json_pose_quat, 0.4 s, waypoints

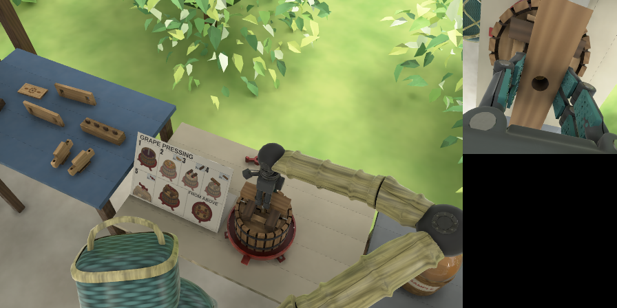R 573 -220 1038, 0 1 -100, 95 -30 0, 48. Base. Camera -107 -193 2207, 58 8 -81, 14 -99 0
{"arm": {"position": [0.573, -0.220, 1.038], "rotation": [0.003, -0.805, -0.593, -0.003], "gripper": 0.048}, "base": [0.000, 0.000, 0.000]}

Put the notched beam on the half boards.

{"arm": {"position": [0.573, -0.220, 1.027], "gripper": 0.038}}
